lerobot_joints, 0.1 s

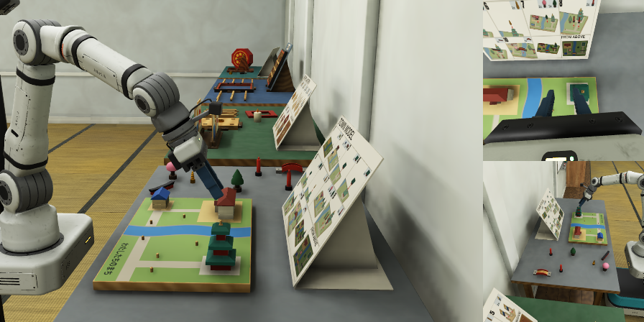R joints 33 15 95 24 47 -50, 592 -265 169, 51 3 -86, 7 -100 1, 36. Torso joints 285. Base. Camera 673 -1194 495, -3 96 -28, 100 3 0
{"j1.pos": 33.0, "j2.pos": 14.7, "j3.pos": 95.1, "j4.pos": 24.1, "j5.pos": 47.3, "j6.pos": -50.3, "grip.pos": 33, "t1.pos": 284.5, "forward.pos": 0.0, "left.pos": 0.0, "turn_left.pos": 0.0}

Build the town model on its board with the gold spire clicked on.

{"j1.pos": 29.0, "j2.pos": 10.3, "j3.pos": 101.9, "j4.pos": 25.4, "j5.pos": 45.5, "j6.pos": -52.5, "grip.pos": 33, "t1.pos": 284.5, "forward.pos": 0.0, "left.pos": 0.0, "turn_left.pos": 0.0}
